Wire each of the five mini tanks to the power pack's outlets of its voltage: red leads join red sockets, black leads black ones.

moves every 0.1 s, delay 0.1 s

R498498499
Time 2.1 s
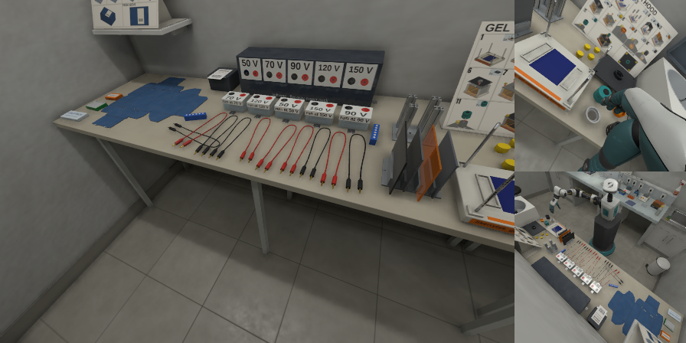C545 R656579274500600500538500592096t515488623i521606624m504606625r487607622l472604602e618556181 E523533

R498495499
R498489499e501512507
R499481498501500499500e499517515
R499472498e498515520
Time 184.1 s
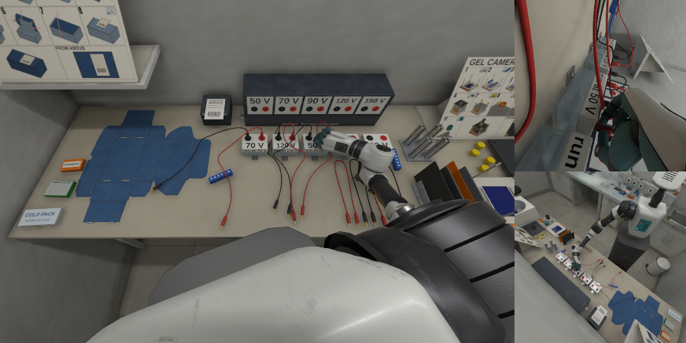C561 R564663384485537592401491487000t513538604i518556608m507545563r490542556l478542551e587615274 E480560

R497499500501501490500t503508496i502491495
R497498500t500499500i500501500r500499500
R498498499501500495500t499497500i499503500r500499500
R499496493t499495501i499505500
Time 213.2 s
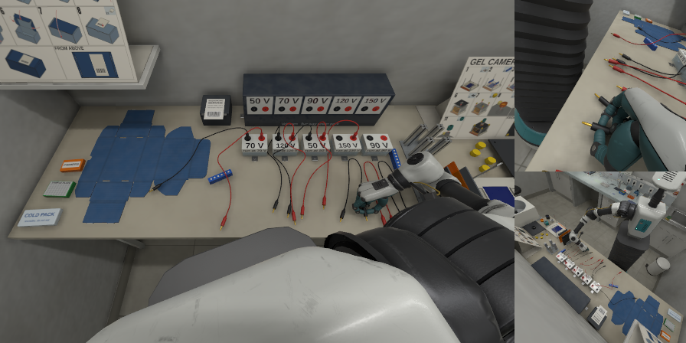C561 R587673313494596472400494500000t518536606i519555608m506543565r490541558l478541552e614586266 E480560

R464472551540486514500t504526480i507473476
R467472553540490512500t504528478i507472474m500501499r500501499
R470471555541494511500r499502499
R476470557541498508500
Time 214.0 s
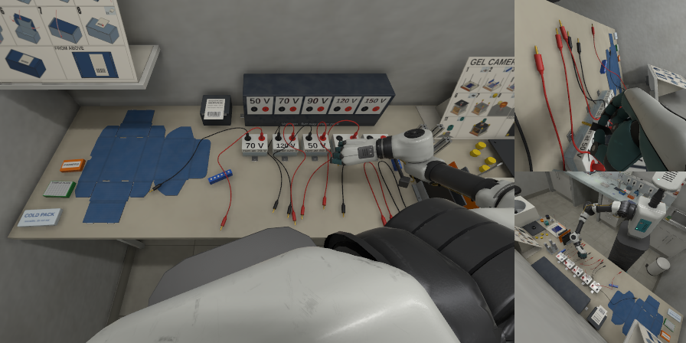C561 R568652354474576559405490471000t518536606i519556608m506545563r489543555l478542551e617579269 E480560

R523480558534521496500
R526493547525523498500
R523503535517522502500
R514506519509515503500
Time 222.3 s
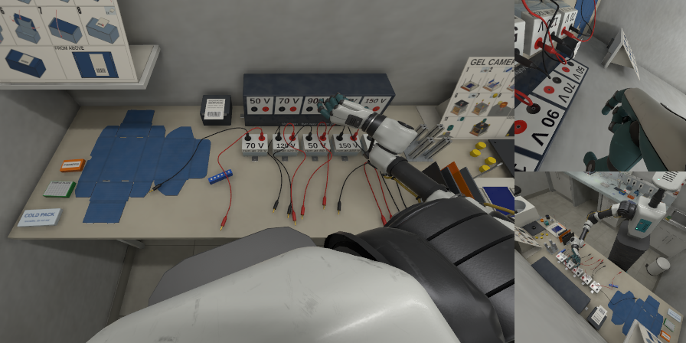C561 R562624386484513598401492485043t515507618i515586619m506543574r490540566l478539559e606598268 E480560

R504494508499506502500
R506493510499507502500
R507493511498509502500
R508494513497511502500
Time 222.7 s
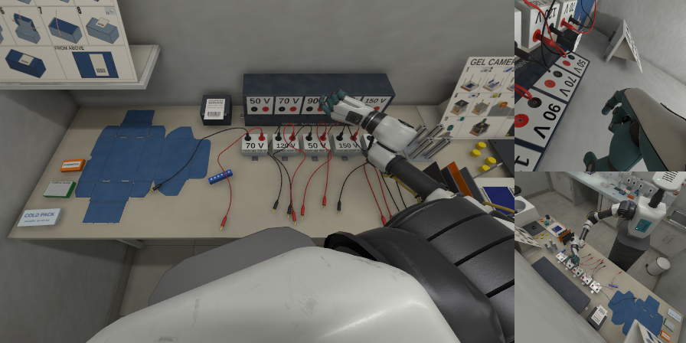C561 R564622389492515599401489493043t515507618i515586619m506543574r490540566l478539559e606598268 E480560

R508496513495512502500
R508498513493512502500
R507501510491512502500
R506505508488512502500
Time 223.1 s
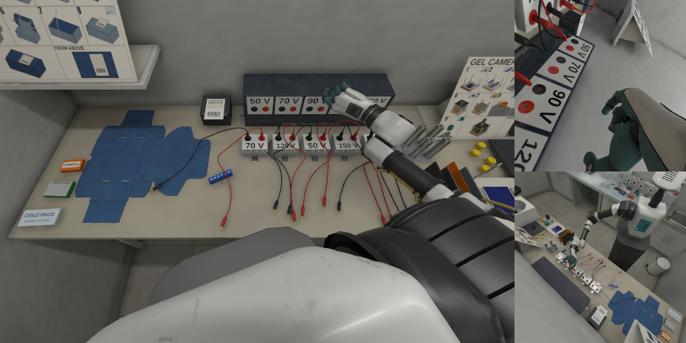C561 R568622394506521597401487509043t515507618i515586619m506543574r490540566l479539559e606598270 E480560

R503509505486511502500
R501512503483509501500
R499513500481506499500
R499511498479504498500
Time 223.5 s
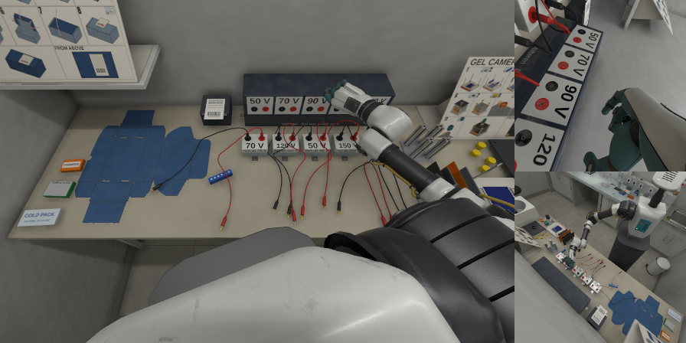C561 R570626396517537591404487523043t515507618i515586619m506543574r490540566l479539559e606597271 E480560

R498510496477502497500
R495509491476500496500
R491507485475496495500
R488506478474493495500
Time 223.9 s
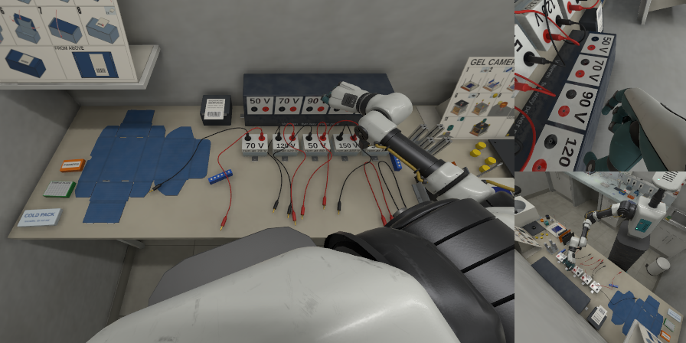C561 R569632393522563575404500528043t515507618i515586619m506543574r490540566l479539559e608592277 E480560

R484503471474489496500
R482500465474486496500
R481496460475484496500
R482492457476481496500
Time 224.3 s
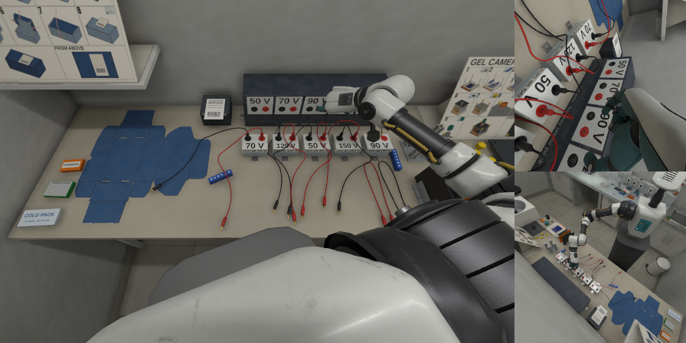C561 R564634382517583553401512512043t515507618i515586619m506543574r490540566l479539559e610585282 E480560

R483489455477480497500
R485485454478478497500
R488483453479478497500
R491481455481477498500
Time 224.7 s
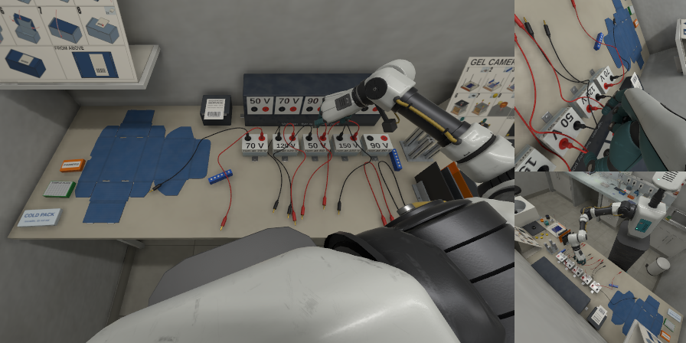C561 R558631366510594534402516486043t515507618i515586619m506543574r490540566l479539559e611580285 E480560

R494480458483478499500
R496479461485479499500
R499480465487481499500
R500482469489483499500
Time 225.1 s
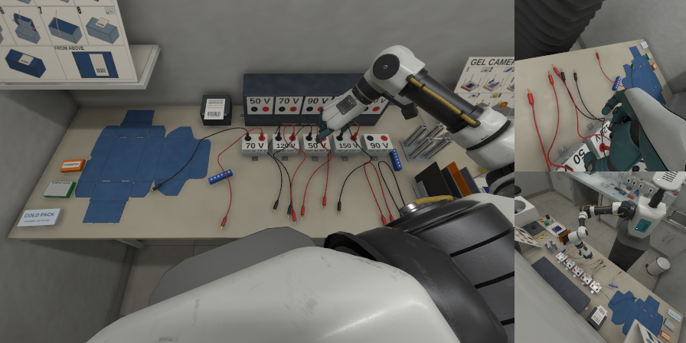C561 R556625349506599515411512455043t515507618i515586619m506543574r490540566l479539559e612575288 E480560

R501484474490486500500
R501486479492488500500
R501489485494491500500
R500492490496494500500
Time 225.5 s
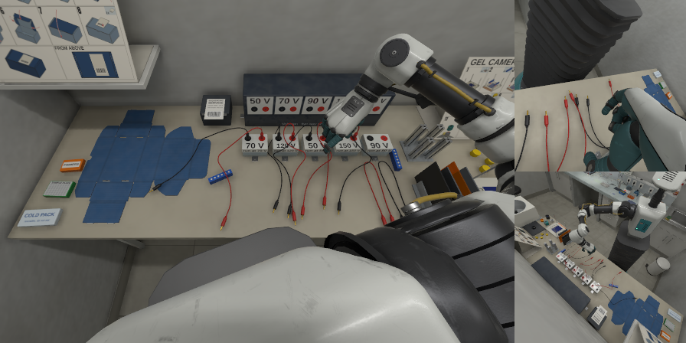C561 R556619339504600503422505437043t515507618i515586619m506543574r490540566l479539559e612572289 E480560

hold
R499497498
R499499499
hold
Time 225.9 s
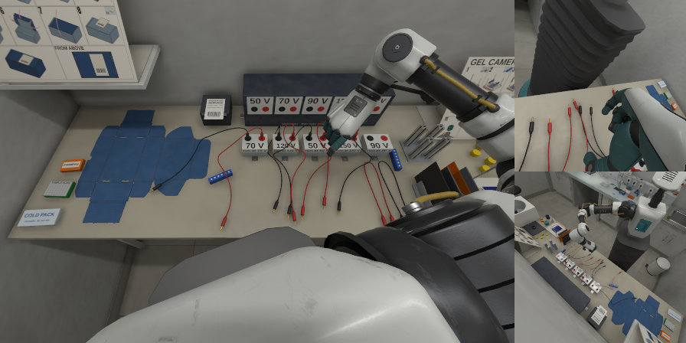C561 R556617336504600500426503433043t515507618i515586619m506543574r490540566l479539559e612571289 E480560

hold
R511510496496502497500
R524523492493504494500
R539539486488508492500
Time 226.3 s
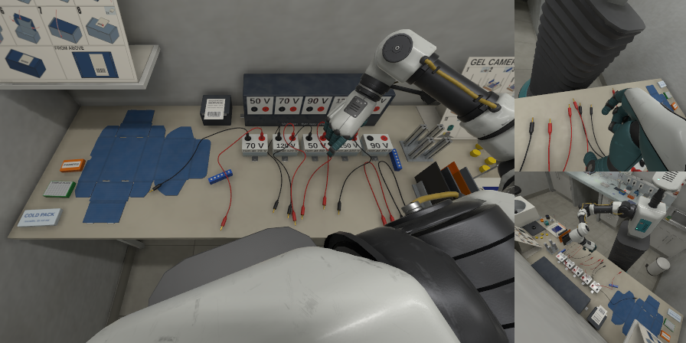C561 R559619335506600497425502434043t515507618i515586619m506543574r490540566l479539559e613570288 E480560

R547548483486512492500
R552553479485515492500
R554553476486516493500
R554551473487518493500
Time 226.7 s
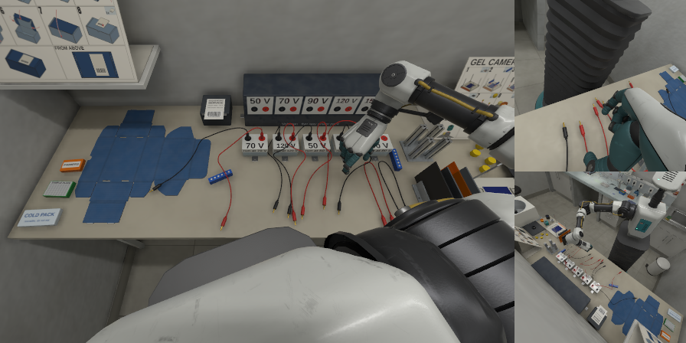C561 R577638328513597478416499446043t515507618i515586619m506543574r490540566l479539560e616568284 E480560

R554550471488520494500
R554549469490522494500
R552548468491524495500
R543544472494524496500
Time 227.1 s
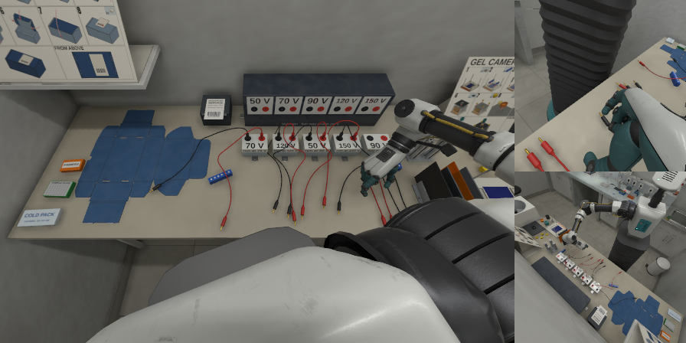C561 R597657316512591460404499470043t515507618i515586619m506543574r490540566l479539560e616574278 E480560

R530538479496523498500
R515524488498515499500
hold
hold
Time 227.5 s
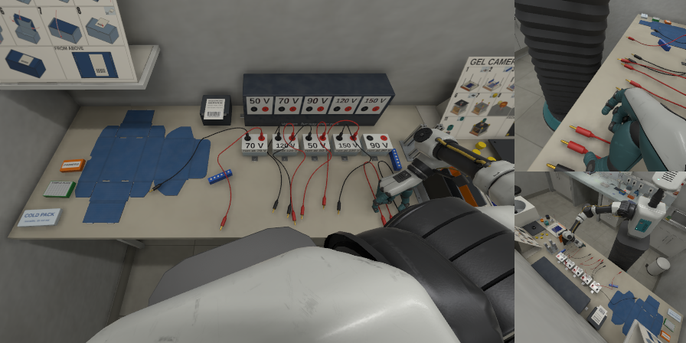C561 R607670309502588453400500495043t515507618i515586619m506543574r490540566l479539560e614581274 E480560

R498497500500500499500
hold
hold
R491501492500500506500
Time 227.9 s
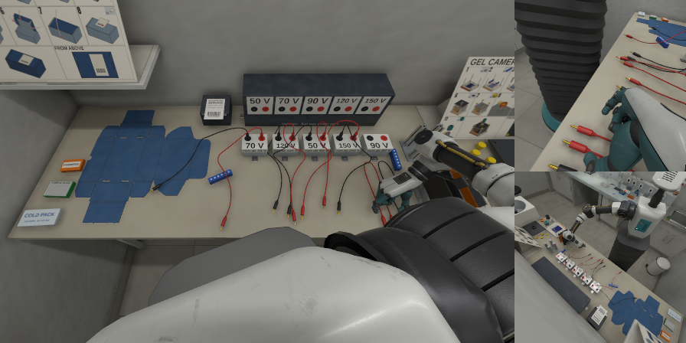C561 R608670309502588453400501496043t515507618i515586619m506543574r490540566l479539560e614581274 E480560

R483504485500500511500
R480509482500500512500
R484511487500500509500
R490511493
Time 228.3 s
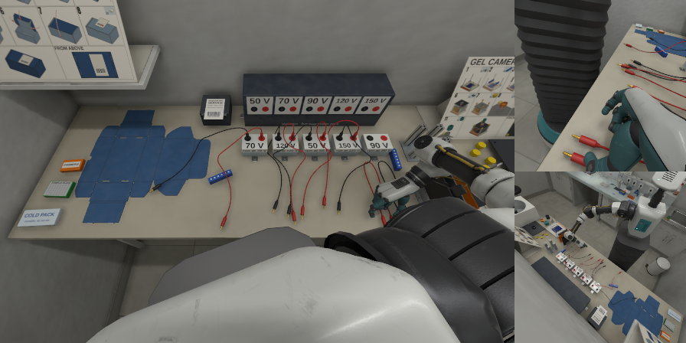C561 R602673304492588453401489496043t515507618i515586619m506543574r490540566l479539560e613585272 E480560

R493508497
R491503499
R484500500
R475499501
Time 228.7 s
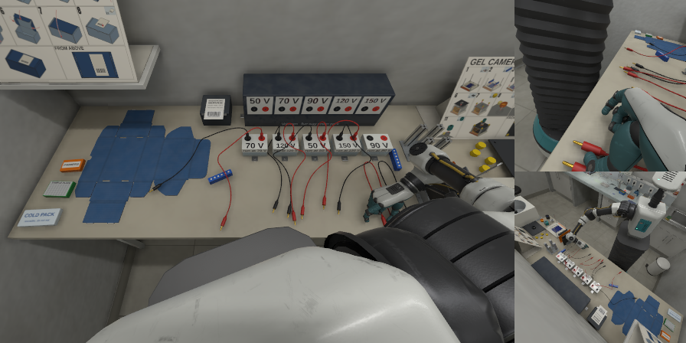C561 R600676303490588453401486496043t515507618i515586619m506543574r490540566l479539560e612588271 E480560

R469499502
R470499503t499501500
R478497503
R496491502
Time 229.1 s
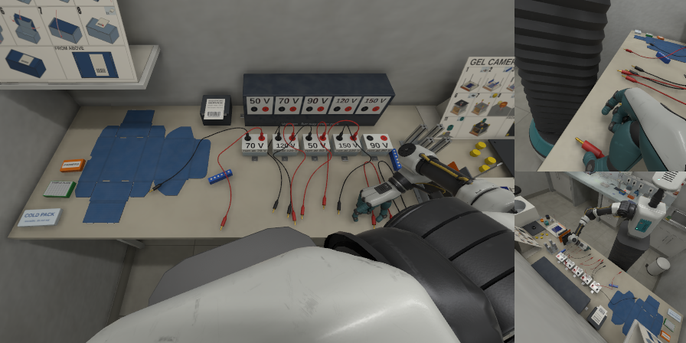C561 R589676304490588453401487496042t516507618i515586619m506543574r490540566l479539560e612589269 E480560

R517485500500500500500
R538486499500500497500
R548493497500500494500
R544504497500500490500
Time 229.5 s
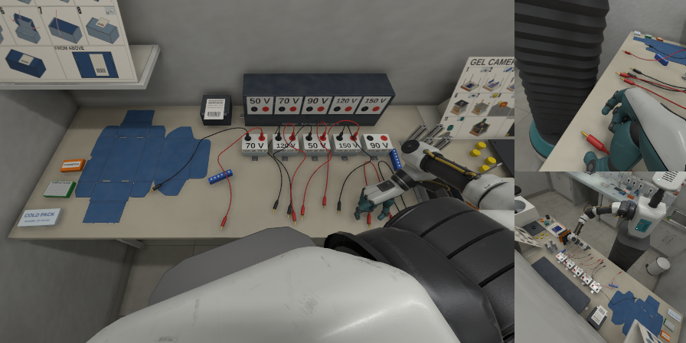C561 R594672304491588453401487496042t515508618i515586619m506543574r490540566l479539560e614583271 E480560

R532511498500500489500
R515513499500500492500
R504509500
R495504499
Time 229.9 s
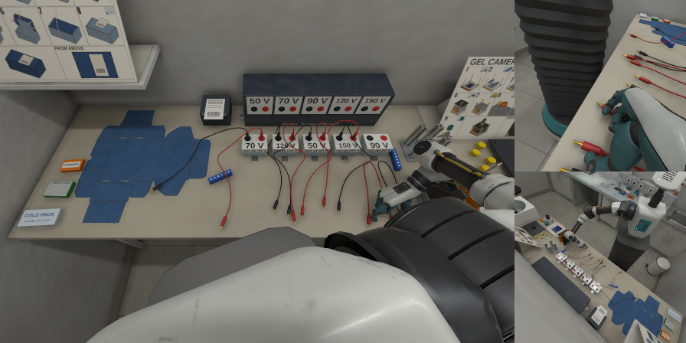C561 R608676303501588453400499496042t515508618i515586619m506543574r490540566l479539560e613585272 E480560

R491500500
R486499499
R483499499
R483499499t499500500
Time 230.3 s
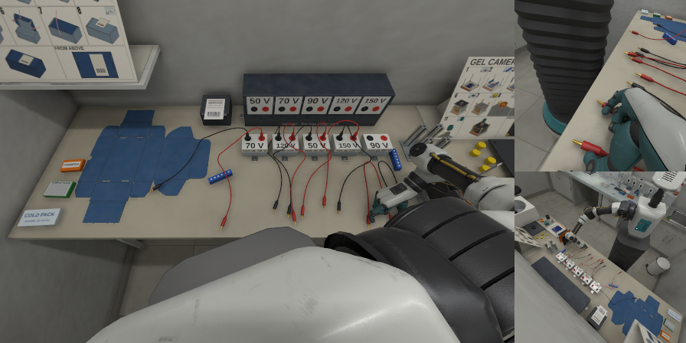C561 R606677303502588453400500496042t515507618i515586619m506543574r490540566l479539560e613586271 E480560

R486499499
R491498499
R495498500500500500500
hold
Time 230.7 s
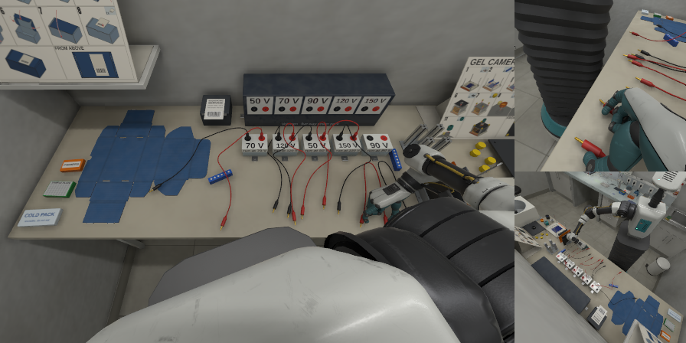C561 R601677303502588453400500496042t516507618i515586619m506543574r490540566l479539560e614585270 E480560

R499499500
hold
R500499500500503500500t500505493i501495492
R502499501500507500500
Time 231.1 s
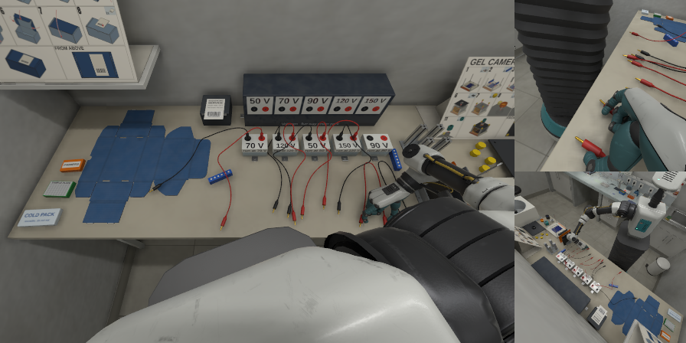C561 R601677303502588453400500496042t515507618i515586619m506543574r490540566l479539560e613585270 E480560

R504499501500512500500t500505493i500496493
R506501500500514500500t501505494i501496495
R505502499500512500500i501495497
R504503498t501503497i501496498
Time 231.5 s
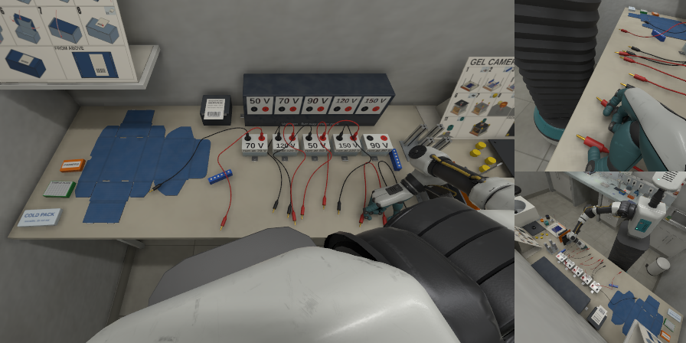C561 R603678303495588453401500511030t516515608i516578609m506543574r490540566l479539560e614583270 E480560

R502502498t500504499i500495500
R502503499t500505500i500495500
R502502500t501505500i501495500
R503501500i501495500
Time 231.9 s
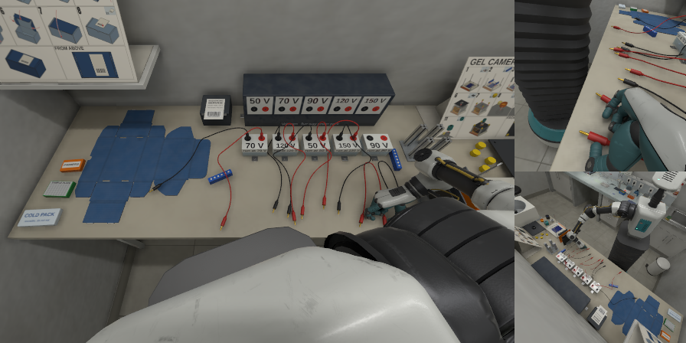C561 R604680303493588454401500514022t516520607i517572608m506543574r490540566l479539560e614585269 E480560

R503499500t501502500i501495500
R503499499i500495500
R502500499t500503500i500495500
R502500499t500504500i501495500
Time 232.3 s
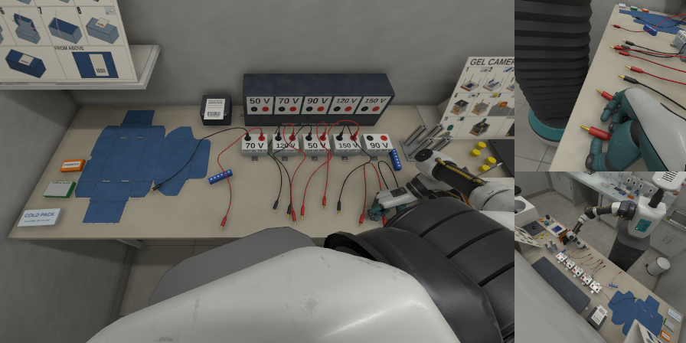C561 R605680303493588453401500514017t517523607i518566608m506543574r490540566l479539560e613586270 E480560

R502500500t500504500i501495500
R502500500t500504500i501495500
R501500500t499504500i500495500
R501499499t499504500i500495500
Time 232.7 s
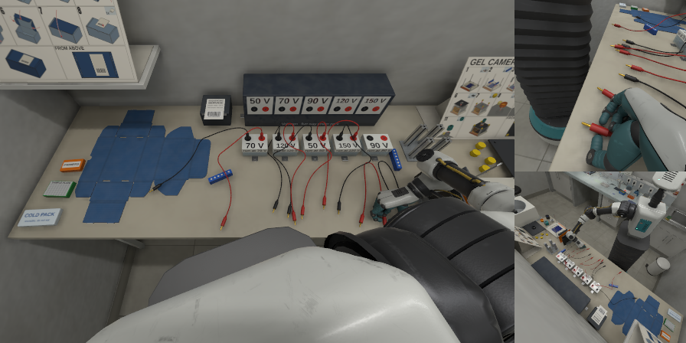C561 R607680303493588453401500514008t518529606i519559608m506543574r490540566l479539560e613587270 E480560

R501499499t499504500i500495500
R501500500t499504500i500495500
Rt499499500i500499500
Rt500511494i502490493m500500499r500500498l500500499
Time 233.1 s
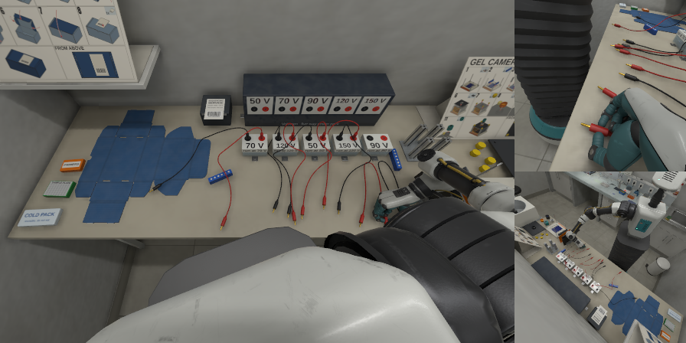C561 R608680303493588453401500514002t518532606i519555608m506543574r490540566l479539560e613587270 E480560

Rt503522486i505480484m500500497r500500497l501500497
Rt504529480i506475478m500500497r500500497
Rm500500497r500500497l501501497
Rt504528480i507473477m500500497r500500497
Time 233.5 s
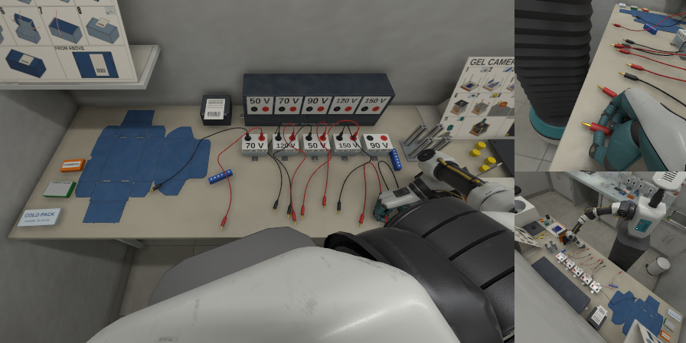C561 R608681303493588453401500514000t518535605i519555607m507543571r490540564l479539557e612587270 E480560

Rm500500497r500500497l500500498
R498497500500499499500m500500497r500500497l500500498
R499488501500491495500
R502478503499482489500i507472475m500500497r500501497l500501498
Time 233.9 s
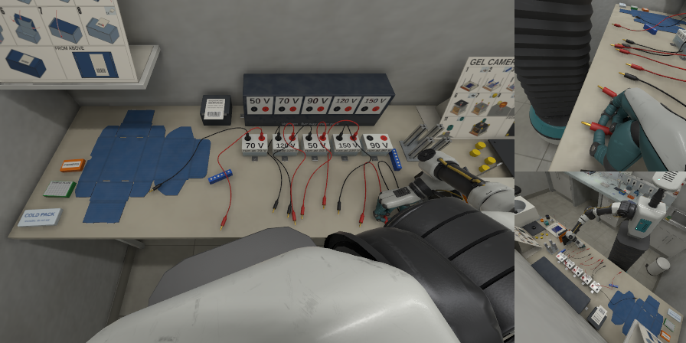C561 R608680303494588454401501513000t518536606i519555608m507543567r490540560l479540554e613585270 E480560

R509471509499475479500t503524483i506474479m500500497l500501498
R515472516500474469500t503520486i506477483m500500497r500501497l500501498
R521476525506479461500t502517489i504480486m500500497l500501498
R523480533512485459500t501513492i503484489m500501498r500501498l500501498
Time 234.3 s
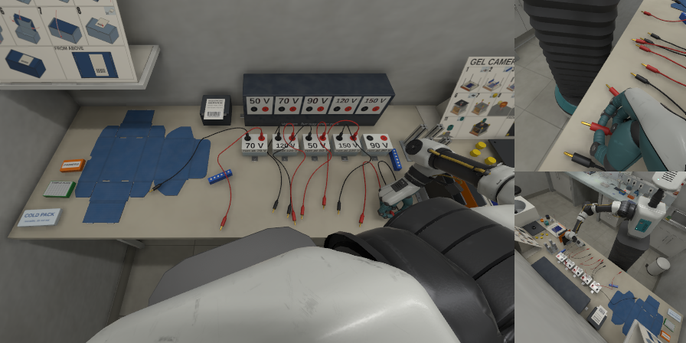C561 R614671307534584457406530483000t518536606i519555608m507543564r490541557l478541551e617573274 E480560

R524482539519492461500t502514492i504483489
R521483542523497465500t502517489i504481486m500502500r499502500
R519482544527500469500t503520486i505479483m500501500
R515482544530503474500t503523484i506477481l500500501
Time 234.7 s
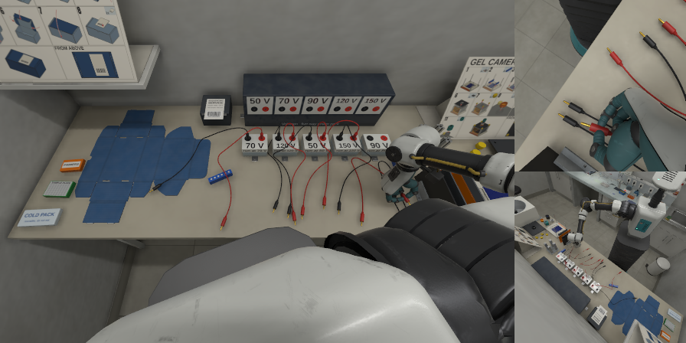C561 R623665320571566477430570485000t518535606i519555608m507545562r490542555l478542550e618568276 E480560

R514481545533505478500t504526481i507475477
R512479548538508481500t504528478i507473474
R509477551543511484500
R506475551546514488500
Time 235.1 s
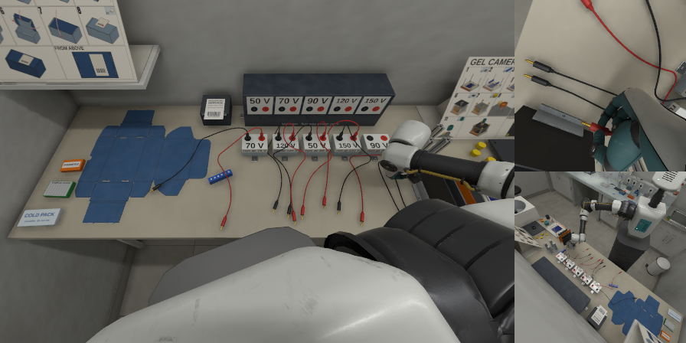C561 R629658338588548496454586521000t518536606i519555608m507545562r489543556l478542551e618570274 E480560

R502474550547515492500t504527479
R498474549548515495500
R494475548547515497500
R490478550547516499500
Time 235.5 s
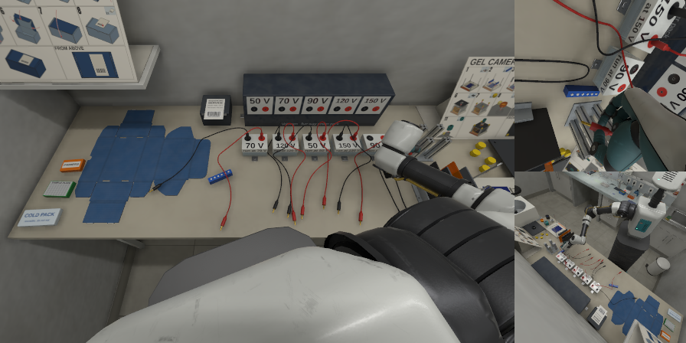C561 R631647360593536504475555579000t518536606i519555608m507545562r489543556l478542551e609594267 E480560

R486482550544517501500t505529477i508470474
R484495545535517502500
R485505537524515503500
R489509523513509502500
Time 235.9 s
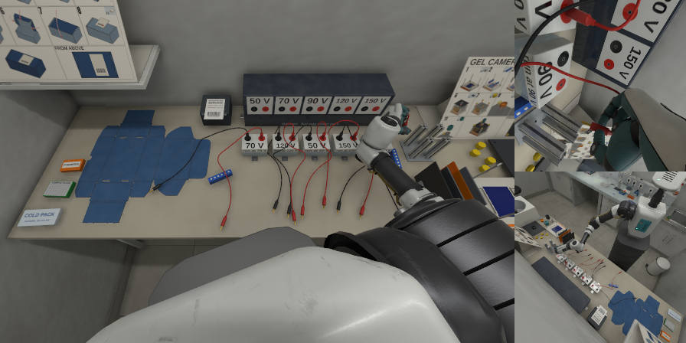C561 R626642378593536502495508600000t518537606i519556609m507545562r489543556l478542551e589613276 E480560

R494506510t504529476i508469472
hold
hold
Rt503527479i507471475
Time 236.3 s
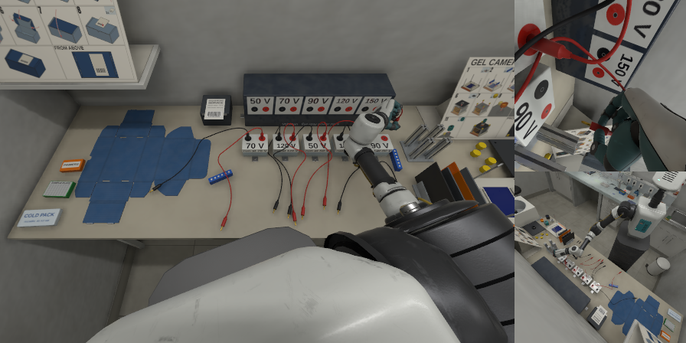C561 R625644381593537500500500600000t518537606i518556609m507545562r489543556l478542551e585615279 E480560

Rt503523484i506474480m500501498r500501498l500501499
R500501500t502519487i505477484l500501498
R501513499502501498500t501516490i504481487
R502527497503501496500i504482488m500500501l501499500
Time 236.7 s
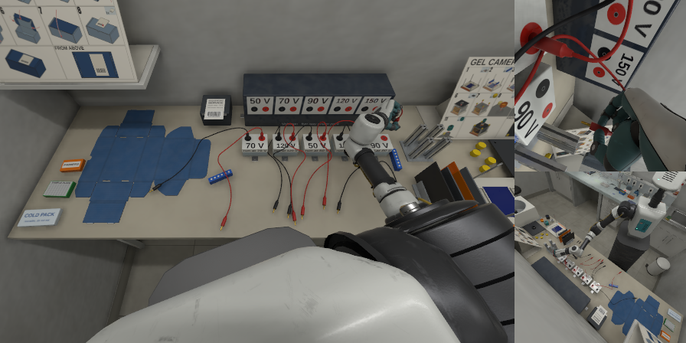C561 R625644382593537500500500600000t518536607i519555609m507546560r490544555l477543550e585615279 E480560

R501533496
R501530497m500499502r500500501l501499501
R500519499501499500500
R500511499
